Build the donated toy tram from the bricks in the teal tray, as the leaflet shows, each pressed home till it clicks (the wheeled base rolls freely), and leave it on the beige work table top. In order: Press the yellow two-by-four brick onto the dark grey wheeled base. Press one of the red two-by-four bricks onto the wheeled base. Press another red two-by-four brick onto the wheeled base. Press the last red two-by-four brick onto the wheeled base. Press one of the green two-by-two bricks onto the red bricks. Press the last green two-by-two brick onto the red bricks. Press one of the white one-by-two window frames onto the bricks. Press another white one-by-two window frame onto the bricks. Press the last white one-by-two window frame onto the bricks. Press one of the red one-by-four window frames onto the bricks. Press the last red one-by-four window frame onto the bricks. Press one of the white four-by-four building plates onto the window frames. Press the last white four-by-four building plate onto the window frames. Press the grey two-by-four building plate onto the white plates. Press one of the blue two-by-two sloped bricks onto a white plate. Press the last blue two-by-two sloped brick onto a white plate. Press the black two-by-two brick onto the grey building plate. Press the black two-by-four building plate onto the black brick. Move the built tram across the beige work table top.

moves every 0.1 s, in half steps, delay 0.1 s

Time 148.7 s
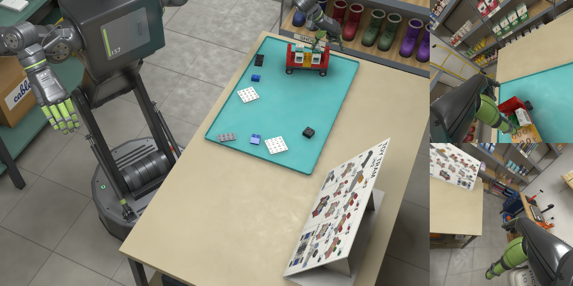C552 R393767488500600500559501419096t515488623i521606624m504606625r487607622l472604602e308744528 L596849637502600497400502508069t515511623i516396625m506457577r490459566l478460559e516767683

hold
L497492499t500488502i500512502
L495470493t500484500i500518498
L487454479500498500500t500485497i500516496
L469466450502494499500t500489492i500512487
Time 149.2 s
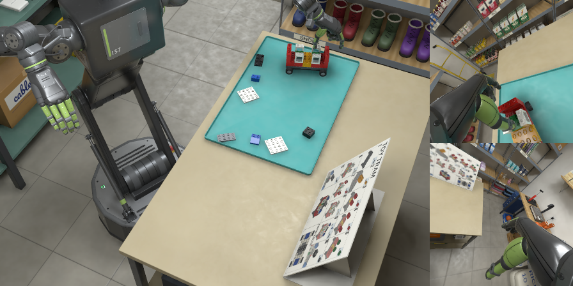C552 R393767488500600500559501419096t515488623i521606624m504606625r487607622l472604602e308744528 L596845636502600497400503508051t515499624i515410624m506456575r490459566l478460559e516766683

L455488423502490499500t500490486i500504493
L449508407501490502500t500496493i500504492
L448518405501490502500t500496494i500501498
L449522407501490502500t499496500i500506497m500500499r500500499
L449522407500488500500t500498496i500501497m500501500r500501500
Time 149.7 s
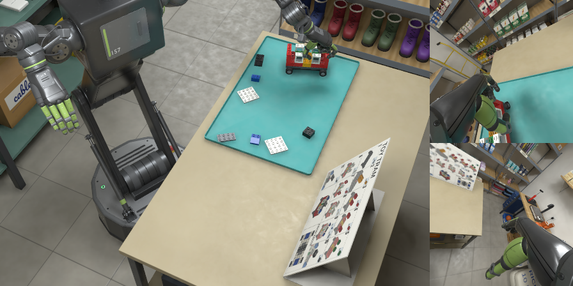C552 R393767488500600500559501419096t515488623i521606624m504606625r487607622l472604602e308744528 L584845615502600498400502500035t516488612i515419613m506456575r490459566l478460559e519772680

L447520409500488500500t500497499i500502500m500500499
L445520408501490502500t500495499i500504500m500500497r500500498l501500498
L446522405501490502500t500501499i500499499m500499500r500500501l501501501e527576428
L447522407503490501500m500500501r500500501
L447520407502490499500
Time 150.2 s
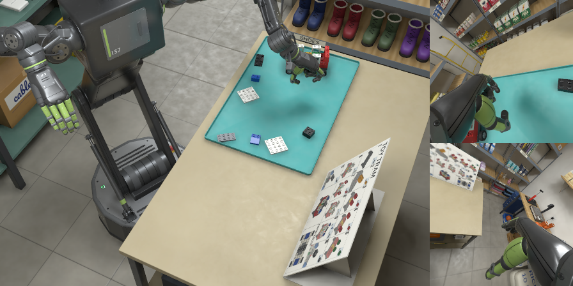C552 R393767488500600500559501419096t515488623i521606624m504606625r487607622l472604602e308744528 L570851590501600499401501489029t515484610i516422610m506456573r490460565l479461559e527792665

L447522409500490500500
L447522409500490500500
L447522409501490502500
L447522409501488502500
L447520409500488500500
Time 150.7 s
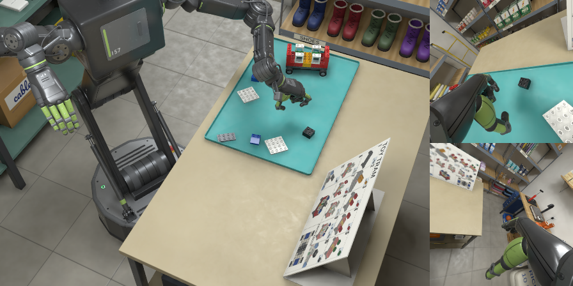C552 R393767488500600500559501419096t515488623i521606624m504606625r487607622l472604602e308744528 L556857565500600499402500479033t515486609i515420610m506456574r490460566l479461560e529809641

L448520411500490500500e480528398
L450522415500492500500
L462528434500492500500
L470538454500494500500
L486540476
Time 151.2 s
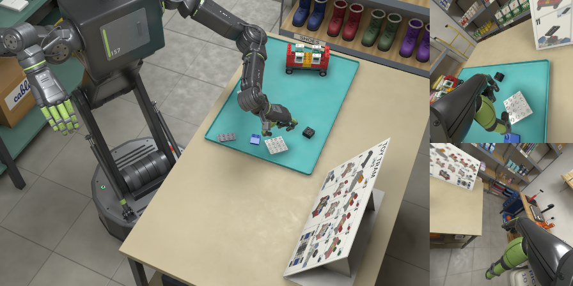C552 R392768488500600501559501419096t515488623i521606624m504606625r487607622l472604602e308744528 L543864544500600500404500471033t515486609i515420610m506456574r490460566l479461560e522818615

L494538492
L498524501
hold
hold
hold
hold
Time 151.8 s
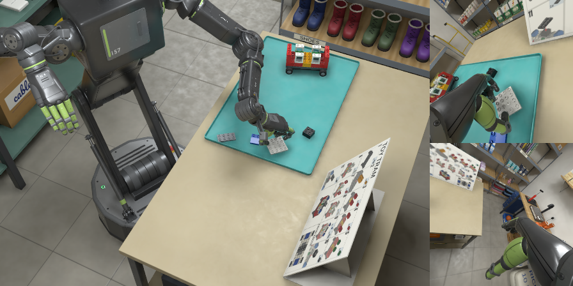C552 R392767488500600501559501419096t515488623i521606624m504606625r487607622l472604602e308744528 L542871541500600500405500470033t515486609i515420610m506456574r490460566l479461560e519821611

hold
L502498504
hold
L500498504
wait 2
L501498502
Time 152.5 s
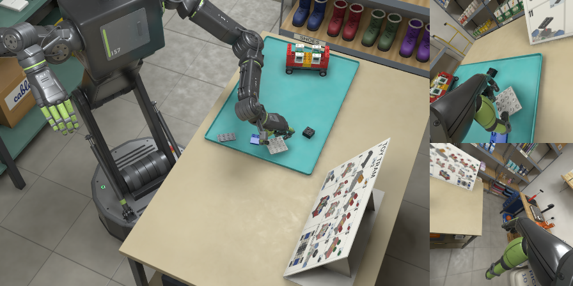C552 R392767488500600501559501419096t515488623i521606624m504606625r487607622l472604602e308744528 L542871542500600500405500470033t515486609i515420610m506456574r490460566l479461560e519821612

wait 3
L501508502500498500500
L503518501
L501520502500498500500
L501514502t501496498i501505498
L501508502t500497500i500503500l500500499
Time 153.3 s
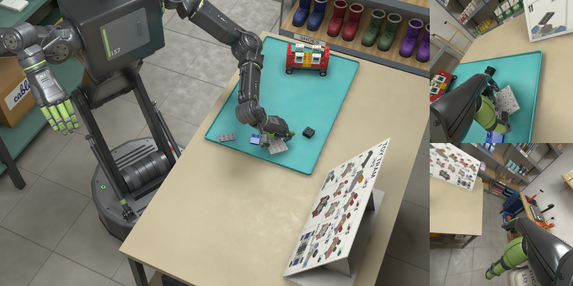C552 R392767488500600501559501419096t515488623i521606624m504606625r487607622l472604602e308744528 L542875542500600500405500469033t515486609i515420610m506456574r490460566l479461560e518822611

L501504502t501497498i501503498l500499500
Lt500498500i500501500
Lt501494499i501505498m500500497r500500497l500499498
Lt500490499i501509498
L499498503m500500497r500500497l501500497
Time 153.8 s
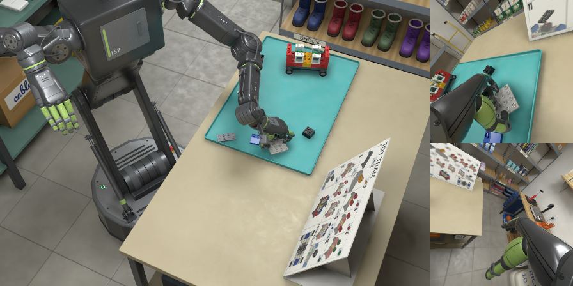C552 R392767488500600501559501419096t515488623i521606624m504606625r487607622l472604602e308744528 L542876541500600500405500469030t516484608i516422608m506456572r490460565l479460558e518823611

L500494504m500500497r500500497l501500498
L503490507t501491498m500500497r500500497l501500498
L513482525500502500500m500500497r500500497l500500498
L522476549500506500500m500500497r500500497l500500498e528482551
L535472574500510500500e535474579
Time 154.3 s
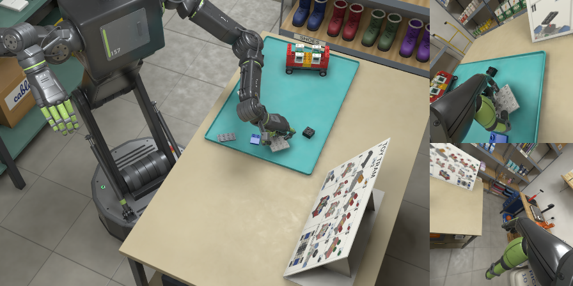C552 R392768488500600501559501419096t515488623i521606624m504606625r487607622l472604602e308744528 L544873545500600500405500470029t516483608i516422609m506456568r490460561l479460555e519822613

L544470590500512500500m500500497r500499497l500499498e533468597
L547470598499512503500
L547470598499512503500t500491498m500500497l500499498
L546468596500512500500
L546470596500512500500m500499498r499499499
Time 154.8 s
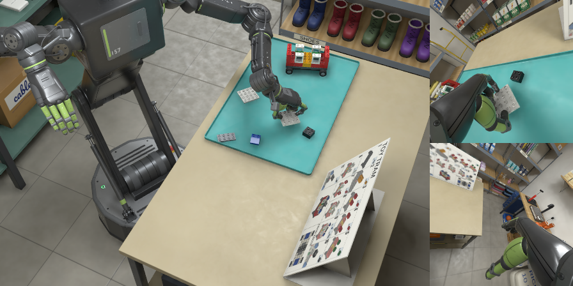C552 R393767488500600501559501419096t515488623i521606624m504606625r487607622l472604602e308744528 L556866569500600500402500481029t516483608i516422609m506456564r491460557l479459552e527813638

L543470595500512500500
L547468598500512500500
L547468598500512500500r500498499l500499499
L547470598500512500500
L544468596500512500500
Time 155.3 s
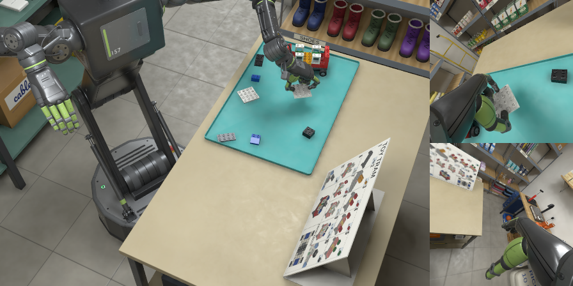C552 R393767488500600501559501419096t515488623i521606624m504606625r487607622l472604602e308744528 L569858594500600500400500492030t516483608i516422609m506455562r490458556l478458551e527796664

L543468595500512500500
L546468596500512500500
L546468596500512500500
L547468598500512500500e467428535
L543470595500512500500e468442528
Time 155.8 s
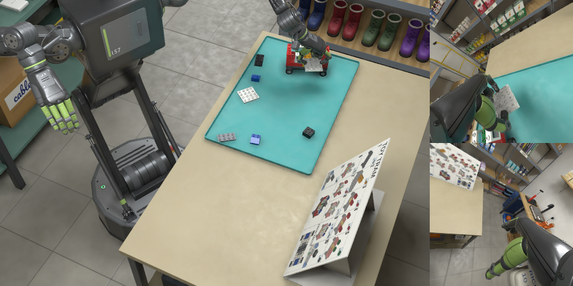C552 R393767488500600500559501419096t515488623i521606624m504606625r487607622l472604602e308744528 L581850619500600500400500504030t516483608i516422609m506455562r490457556l478458551e520772679

L540474585500512500500
L534484572500510500500
L524504548
L513522525500502500500
L501522508
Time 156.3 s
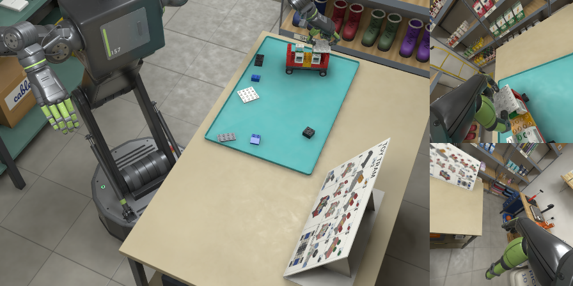C552 R393767488500600500559501419096t515488623i521606624m504606625r487607622l472604602e308744528 L590848638500600500401500512030t516483608i516422609m506455562r490457556l478458551e514762684

hold
hold
hold
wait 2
L499496498
L498496496
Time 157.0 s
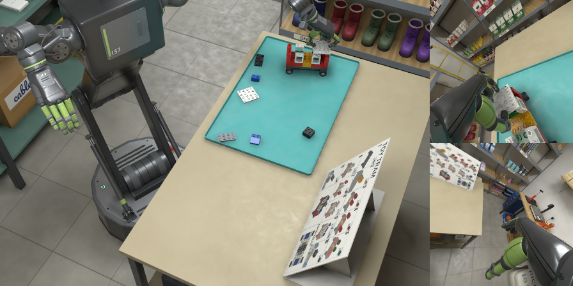C552 R393767488500600500559501419096t515488623i521606624m504606625r487607622l472604602e308744528 L591850639500600500401500512030t516483608i516422609m506455562r490457556l478458551e515763683

hold
hold
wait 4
L498504501499504498500
L496508502499506498500
L496508502
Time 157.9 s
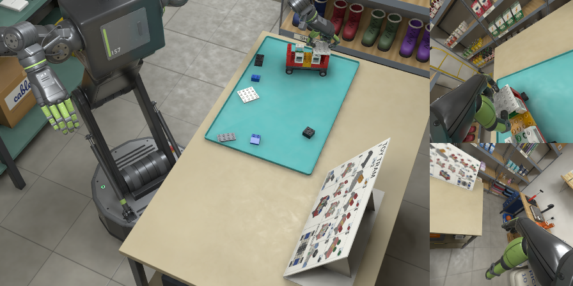C552 R393767488500600500559501419096t515488623i521606624m504606625r487607622l472604602e308744528 L590851638500600500401500514030t516483608i516422609m506455562r490457556l478458551e515763683

L498506501
L498506501
L499502503
L498502501
L498502501500500500500
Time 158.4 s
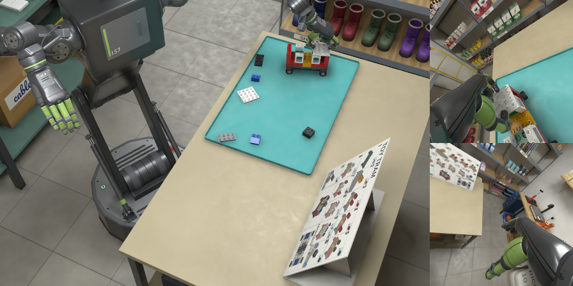C552 R393767488500600500559501419096t515488623i521606624m504606625r487607622l472604602e308744528 L590852639500600500401501515030t516483608i516422609m506455562r490457556l478458551e515764683

hold
hold
hold
L500504500t500495499i501505499
L500506500t500499500i500501500
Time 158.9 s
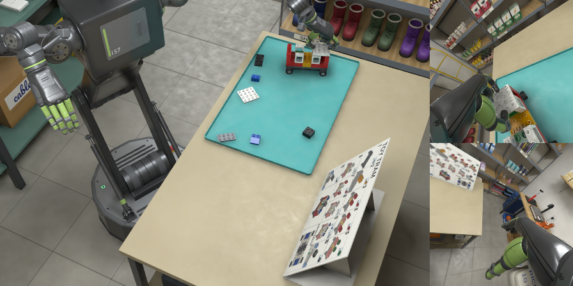C552 R392767488500600500559501419096t515488623i521606624m504606625r487607622l472604602e308744528 L590853639501600500401501515030t516483608i516422609m506455562r490457556l478458551e515764683

L498512501
L498520501
L498528501t500499500i500501500
L496536500
L496534500
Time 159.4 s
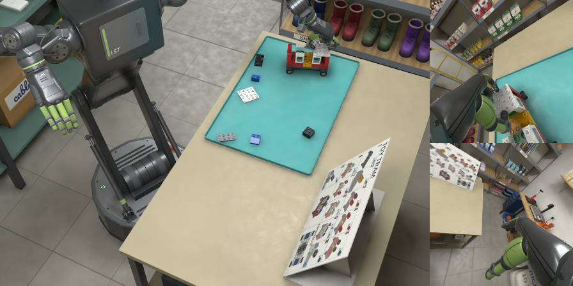C552 R392767488500600500559500419096t515488623i521606624m504606625r487607622l472604602e308744528 L591854638502600499401502514030t516483607i516421607m506455562r490457556l478458551e516765683

L496532502500502504500
Li500503501
hold
Lt500500502i500504501
hold
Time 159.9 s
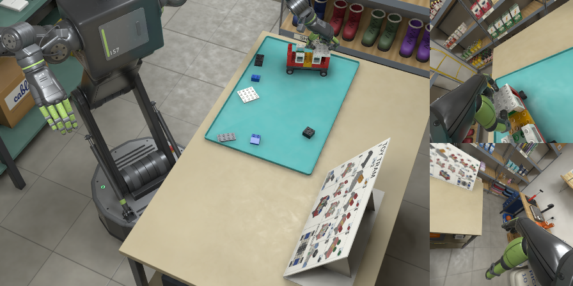C552 R392767488500600500559500419096t515488623i521606624m504606625r487607622l472604602e308744528 L591854638501600498401502515030t516483607i516420607m506455562r490457556l478458551e516765683

hold
L498532501t501501503i501505502
L498534501502500506500
hold
L496536500502502506500i500505501
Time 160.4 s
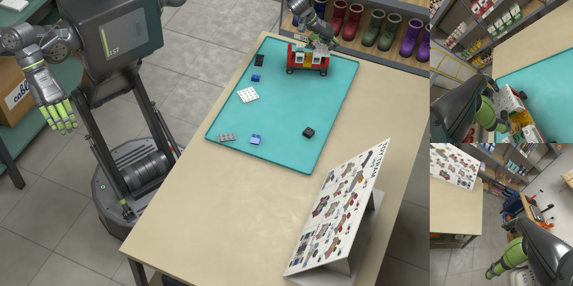C552 R391767488500600500559500419096t515488623i521606624m504606625r487607622l472604602e308744528 L591854639500600499401501514031t516484607i516422608m506455562r490457556l478458551e516765683

L496538500504502505500t501499503
hold
hold
Lt501498503
L498536501t500500505i499502505
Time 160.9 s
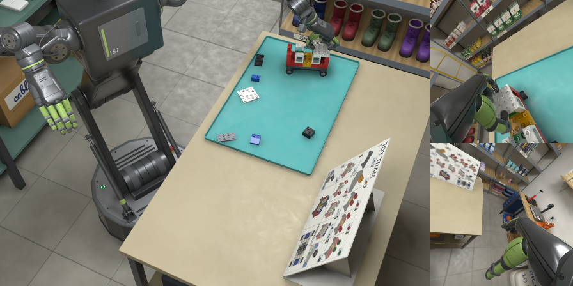C552 R391767488500600500559500419096t515488623i521606624m504606625r487607622l472604602e308744528 L591854639500600500401500515031t516485607i516423608m506455562r490457556l478458551e516766682

L496522500t500501507i499500507
L496506500t500501508i499499508
L498504501t499501505i499497506
L500504500t500502503
L498504501t499503501i499494502
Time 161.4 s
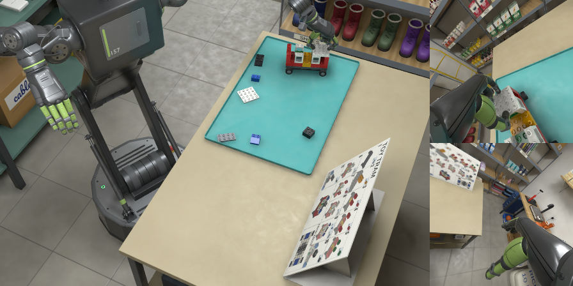C552 R392767488500600500559501419096t515488623i521606624m504606625r487607622l472604602e308744528 L591852638499600500401499515029t515484614i515424614m506455562r490457556l478458551e516764683

L496500502i500494501
L496488502t500503499m500501512r500503510l501503509
L496474500t500498498i500501499m500501510r500502508l501503507
L475472487500494500500t501493498i501507498m500500505r500501504l501501503
L447482472500488500500t500489498i501511498m500500497r500500497l500500498
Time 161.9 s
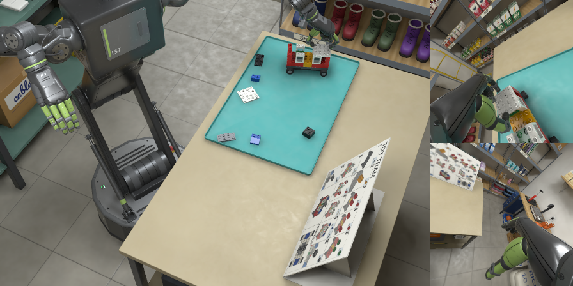C552 R393767488500600500559501419096t515488623i521606624m504606625r487607622l472604602e308744528 L590849639498600501401498515032t515486613i515420615m506456572r490460563l479461558e514762684

L422492458500482500500t500502497i500498497m500500503r500500503l500500502
L409502453500480500500t500503500i500497500m500500503r500500503
L404508451500478500500t500508499i499493498m500500504r500500504
L406508450500478500500t500502500i500499500
L405508448500478500500t500502498i500498497m500500501
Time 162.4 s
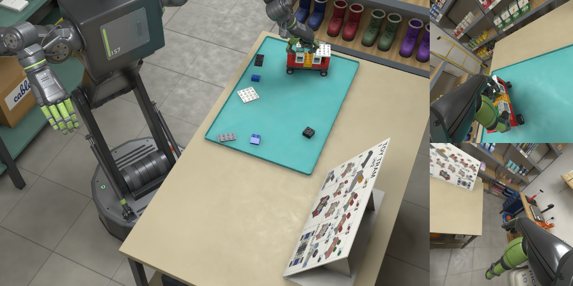C552 R392767488500600500559501419096t515488623i521606624m504606625r487607622l472604602e308744528 L568848627499600500400499497031t515485612i515421612m506456573r490460565l479461559e512760685

L403508449500478500500t500499499i500501500
L404508451500478500500t500501498i500499498
L404510451500478500500
L406510450500478500500
L404512451501478502500
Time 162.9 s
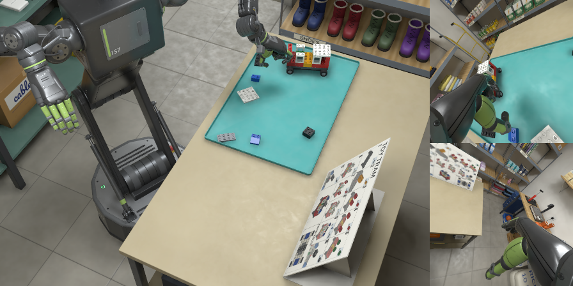C552 R392767488500600500559501419096t515488623i521606624m504606625r487607622l472604602e308744528 L542850614500600500403500477033t515486609i516420610m506456574r490460566l479461559e518771681

L412514454501480502500
L422520458503482501500
L441530468502486499500
L457544479500490500500
L474554489e499544472
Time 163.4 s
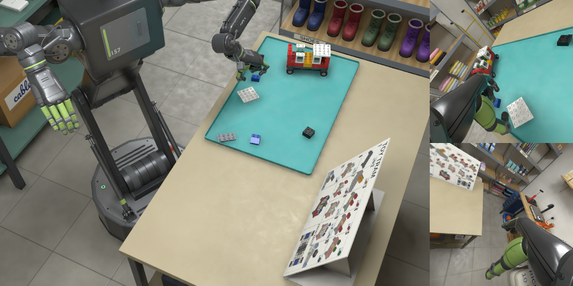C552 R393767488500600500559501419096t515488623i521606624m504606625r487607622l472604602e308744528 L522856604501600500408501461033t515486609i516420610m506456574r490460566l479461559e526797666

L487558495e497530482
L496554500
L499548503
L501530502
hold
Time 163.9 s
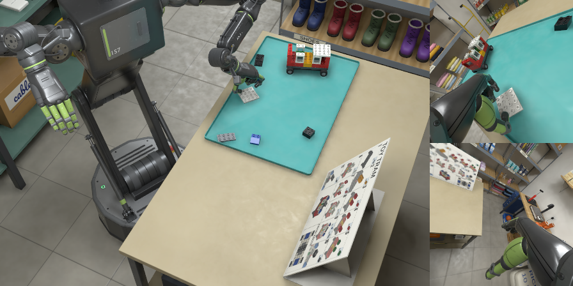C552 R392767488500600500559501419096t515488623i521606624m504606625r487607622l472604602e308744528 L520870603500600500408500460033t515486609i516420610m506456574r490460566l479461559e525805661

hold
L498498501
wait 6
L501500502
hold
hold
L501498502
hold
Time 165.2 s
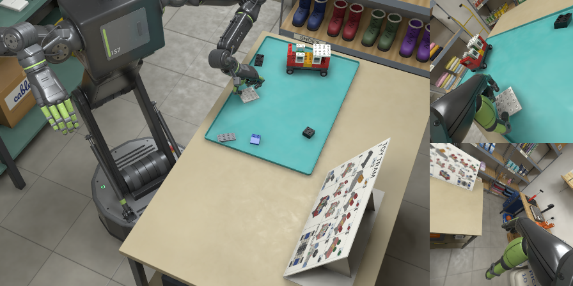C552 R392767488500600500559501419096t515488623i521606624m504606625r487607622l472604602e308744528 L520871603500600500408500460033t515486609i516420610m506456574r490460566l479461559e525806661

hold
L498506501500498500500
L498516501
L501520502500498500500
L501518502t501496498i501503498
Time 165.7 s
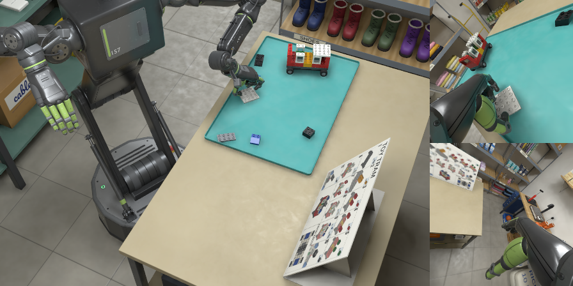C552 R392767488500600500559501419096t515488623i521606624m504606625r487607622l472604602e308744528 L520873603500600500409500459033t515486609i516420610m506456574r490460566l479461559e524807661

L500510500t500498500i500502500
L498504501t500498498i500502498
Lt500498500i500502500
Lt501494499i501505498m500500497r500500498l500500498
Lt500490499i501509498r500500497
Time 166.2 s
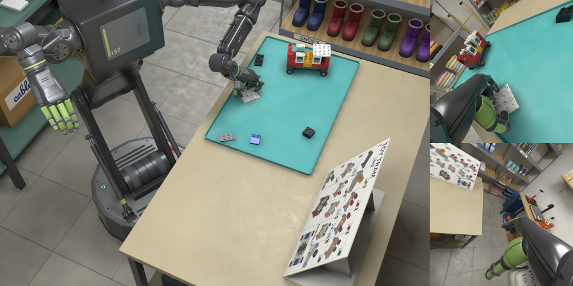C552 R392767488500600500559501419096t515488623i521606624m504606625r487607622l472604602e308744528 L520876603500600500409500459030t516484608i516422608m506456574r490460566l479461559e524808661

Lm500500497l501500497
L500496500m500500497r500500497
L500492500t501491498m500500497r500500497l501499498
L503470503i501510497m500500497l500500498
L507444506500502500500m500500497r500500497l500500498
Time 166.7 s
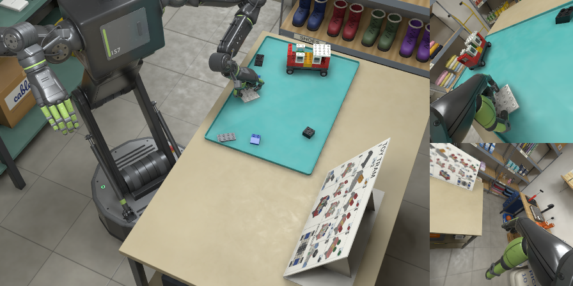C552 R392767488500600501559501419096t515488623i521606624m504606625r487607622l472604602e308744528 L520874603500600500409500459029t516483608i516422609m506456569r490460561l479460555e524808661

L523430519500508500500
L543426536500514500500m500500497r500499497l500499498
L561438553500520500500
L573452563500524500500t500491498m500500497l500499498
L578462568500526500500m500499498r499499499
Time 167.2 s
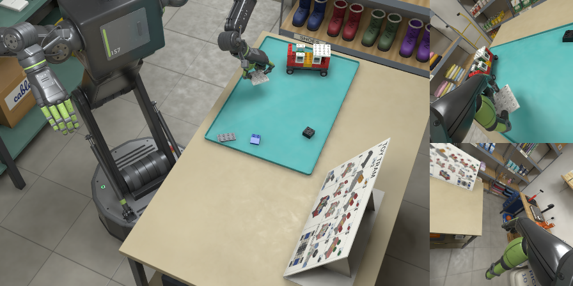C552 R393767488500600501559501419096t515488623i521606624m504606625r487607622l472604602e308744528 L531858612500600500405500470029t516483608i516422609m506456565r490459558l479459553e524788672

L579464567500528500500e444370558
L579466565498528501500
L581464564498526501500r500499499l500499499
L581464564500526500500
L579466565500526500500
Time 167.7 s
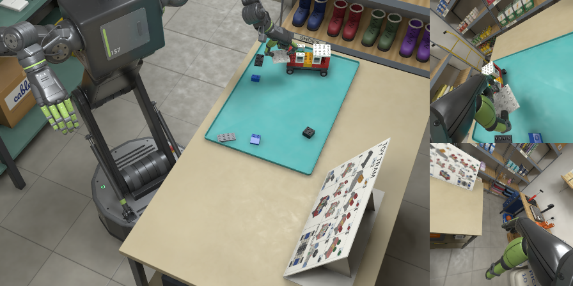C552 R392767488500600500559501419096t515488623i521606624m504606625r487607622l472604602e308744528 L552849629500600500400500495030t516483608i516422609m506455563r490458556l478458551e510756686

L569478558499524498500
L552494543497518499500
L535514527500512500500
L518528512500506500500
L506526504
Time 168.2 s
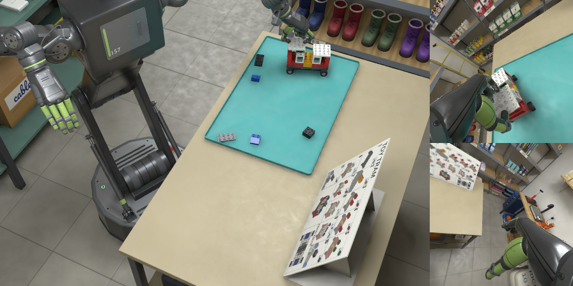C552 R392767488500600500559501419096t515488623i521606624m504606625r487607622l472604602e308744528 L567848641500600500401500512030t516483608i516422609m506455563r490458556l478458551e505747686

hold
hold
hold
hold
hold
L499498498
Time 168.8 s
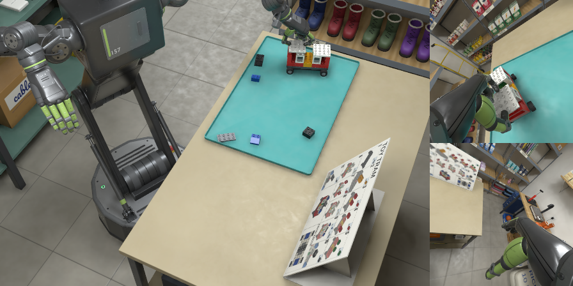C552 R393767488500600500559501419096t515488623i521606624m504606625r487607622l472604602e308744528 L568850641500600500401500512030t516483608i516422609m506455563r490458556l478458551e506750687

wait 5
L497502499500504500500
L496508502500508500500
L498508501
L499506498
L498504496
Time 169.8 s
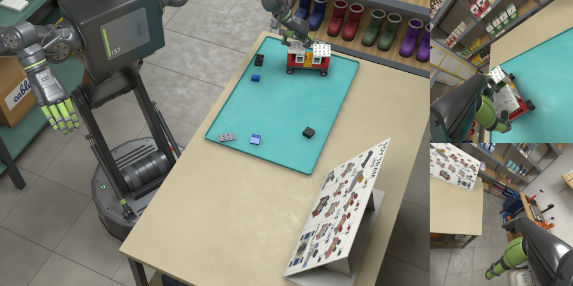C552 R393767488500600500559501419096t515488623i521606624m504606625r487607622l472604602e308744528 L567852641500600500401500516030t516483608i516422609m506455563r490458556l478458551e506750687

L498504496
hold
L498502501
hold
hold
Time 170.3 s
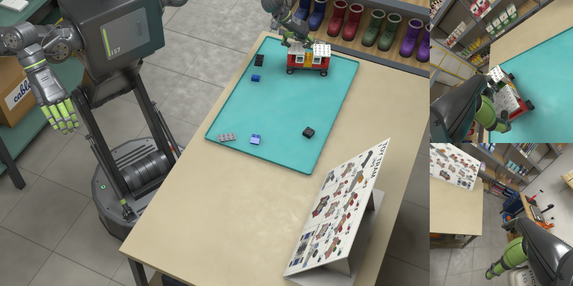C552 R392767488500600500559501419096t515488623i521606624m504606625r487607622l472604602e308744528 L567852641500600500401500515030t516483608i516422609m506455563r490458556l478458551e507751687

hold
L500504500t499493498i501508498r500499500
L500506500t500497499i501503499
L498512501498500501500t500499500i500500499r500501500
L498520501t500499500r500501500
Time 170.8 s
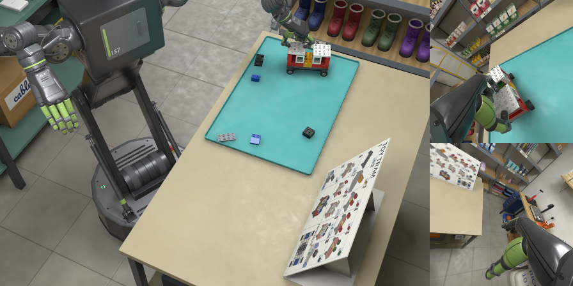C552 R392767488500600500559501419096t515488623i521606624m504606625r487607622l472604602e308744528 L567853641500600500401500515030t516484608i516422608m506455563r490457556l478458551e507751687

L497528499i500501500
L497536499
hold
L498532501
Lt501501502i501504501
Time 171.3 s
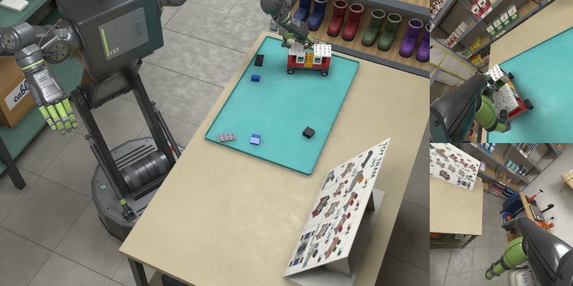C552 R391767488500600500559500419096t515488623i521606624m504606625r487607622l472604602e308744528 L567854641501600499401501515030t516482606i516420607m506455563r490458556l478458551e508753687

Lt501502502i500505501
Lt501502503i500505502
Li500506502
L496532500t501502503
Li500506502
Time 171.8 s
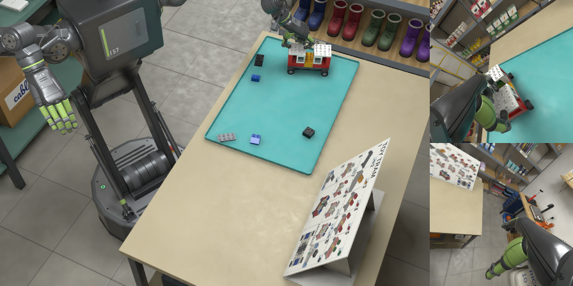C552 R391767488500600500559500419096t515488623i521606624m504606625r487607622l472604602e308744528 L568854641501600499401501515030t516483607i516421608m506455563r490458556l478458551e508753687

Lt501501503
hold
hold
hold
L496518500t501504507i500502506
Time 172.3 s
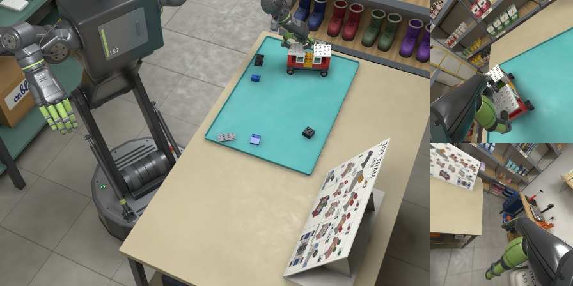C552 R391767488500600500559500419096t515488623i521606624m504606625r487607622l472604602e308744528 L568854641501600499401501515031t516484607i516422608m506455563r490458556l478458551e508753687

L496506500i500501507
L500502500t500503507i499499507
L498504501t499503505
L498504501t500504503i499495503
L498500501t500504502i500494502
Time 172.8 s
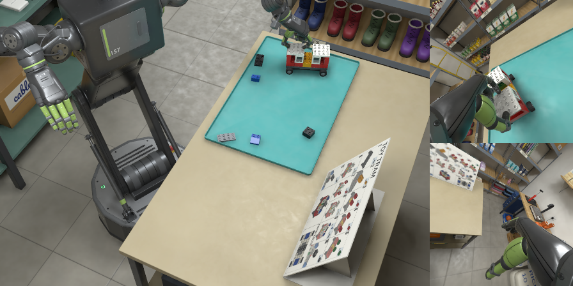C552 R392767488500600500559501419096t515488623i521606624m504606625r487607622l472604602e308744528 L567852641500600499401500515030t516485614i515425615m506455563r490458556l478458551e507751687

L498488501t500505500i500492501m500501511r500502510l501503509
L497476497t499499499i500498500r500502509l501503508
L481476475500498500500t500492497i501505498m500500506r500500505l501501505
L462486449500494500500t500487497i501511497m500500497r500499498l500499498
L446500427500494500500t500500498i500498499m500500502r500500502l500500501
